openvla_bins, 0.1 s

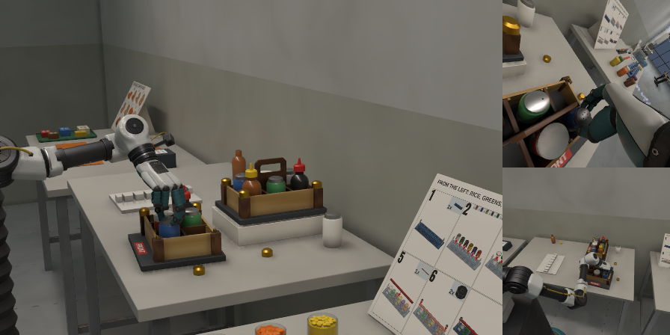R -193 118 1611, 2 98 17, 75 10 -65, 32, tips 15 23 124, 24 69 125, 6 71 125, -10 40 60, -20 37 57. Base. Camera 1431, -2 -97 -23

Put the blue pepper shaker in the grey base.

128 130 128 128 128 128 47 128 128 128 128 128 128 128 128 128 128 128 128 128 128 128 128 128 128
